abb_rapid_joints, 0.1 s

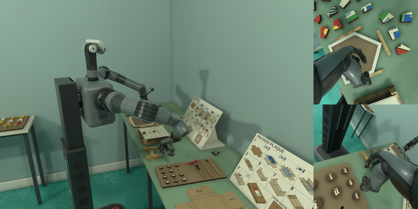R joints 34 94 -60 120 123 -55 -91, 373 -297 80, 1 -1 -100, -27 96 -1, 15, tips 17 24 107, 26 68 109, 6 44 74, -13 40 66. L joints 71 77 -93 90 102 -53 111, 601 355 108, 8 -70 -71, -8 -71 70, 14, tips 17 -25 107, 26 -68 109, 6 -44 74, -13 -40 67. Torso joints 706. Base. Camera -291 -1381 830, 46 83 -32, 87 -49 -2
T_ROB_R: MoveAbsJ [34.3,94.1,-60.4,119.7,123.3,-55.3,-90.7], vmax, fine, tool0;
T_ROB_R: g_MoveTo 15.0;
T_ROB_R: Set_thumb [17.0,24.3,107.4];
T_ROB_R: Set_index [25.9,67.9,109.0];
T_ROB_R: Set_middle [5.6,43.6,74.4];
T_ROB_R: Set_ring [-13.1,40.3,66.2];
T_ROB_L: MoveAbsJ [70.6,77.2,-92.8,89.6,102.0,-53.3,111.2], vmax, fine, tool0;
T_ROB_L: g_MoveTo 14.4;
T_ROB_L: Set_thumb [17.0,-25.0,107.3];
T_ROB_L: Set_index [25.9,-67.7,108.5];
T_ROB_L: Set_middle [5.6,-44.1,74.4];
T_ROB_L: Set_ring [-13.1,-40.2,66.7];
Set_torso [705.8];
Set_base [0.0,0.0,0.0];

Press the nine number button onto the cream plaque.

T_ROB_R: MoveAbsJ [31.3,91.5,-61.5,113.5,123.9,-55.4,-96.8], vmax, fine, tool0;
T_ROB_R: g_MoveTo 15.5;
T_ROB_R: Set_thumb [17.1,24.3,107.4];
T_ROB_R: Set_index [25.7,68.0,109.0];
T_ROB_R: Set_middle [5.6,43.6,74.5];
T_ROB_R: Set_ring [-13.3,40.7,66.0];
T_ROB_L: MoveAbsJ [71.5,77.1,-93.8,89.4,102.5,-53.0,111.1], vmax, fine, tool0;
T_ROB_L: g_MoveTo 14.1;
T_ROB_L: Set_thumb [16.9,-25.0,107.3];
T_ROB_L: Set_index [25.6,-67.0,108.5];
T_ROB_L: Set_middle [5.6,-44.2,74.0];
T_ROB_L: Set_ring [-13.1,-40.2,66.9];
Set_base [0.0,-0.1,0.0];
